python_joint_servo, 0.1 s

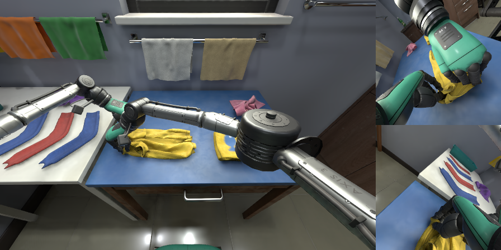R joints 88 -9 -91 58 94 -49 -27, 484 249 776, -1 0 -100, 3 100 0, 0, tips 14 36 124, 22 50 126, 2 50 125, -13 47 122, -27 49 109. L joints 83 46 -74 61 114 -77 -80, 597 260 784, -1 0 -100, -4 100 0, 0, tips 17 -47 124, 23 -62 126, 2 -49 125, -12 -48 122, -28 -50 109. Torso joints 174. Base. Head 0 33. Camera 182 0 1218, 70 0 -71, 0 -100 0
right.servo_j([1.539, -0.156, -1.590, 1.013, 1.637, -0.863, -0.474])
right.gripper.move(0.000)
right.move_thumb(0.014, 0.036, 0.124)
right.move_index(0.022, 0.050, 0.126)
right.move_middle(0.002, 0.050, 0.125)
right.move_ring(-0.013, 0.047, 0.122)
right.move_little(-0.027, 0.049, 0.109)
left.servo_j([1.445, 0.801, -1.297, 1.057, 1.990, -1.337, -1.405])
left.gripper.move(0.000)
left.move_thumb(0.017, -0.047, 0.124)
left.move_index(0.023, -0.062, 0.126)
left.move_middle(0.002, -0.049, 0.125)
left.move_ring(-0.012, -0.048, 0.122)
left.move_little(-0.028, -0.050, 0.109)
torso.move(0.174)
base.move(0.000, 0.000, 0.000)
head.move(-0.001, 0.577)

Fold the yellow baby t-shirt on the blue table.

right.servo_j([1.558, -0.134, -1.578, 1.052, 1.636, -0.880, -0.452])
right.move_thumb(0.020, 0.074, 0.104)
right.move_index(0.018, 0.027, 0.114)
right.move_middle(0.004, 0.039, 0.119)
right.move_little(-0.027, 0.050, 0.109)
left.servo_j([1.457, 0.806, -1.292, 1.081, 1.986, -1.344, -1.377])
left.move_thumb(0.020, -0.080, 0.103)
left.move_index(0.020, -0.039, 0.117)
left.move_middle(0.005, -0.040, 0.120)
left.move_ring(-0.012, -0.049, 0.122)
left.move_little(-0.028, -0.051, 0.109)
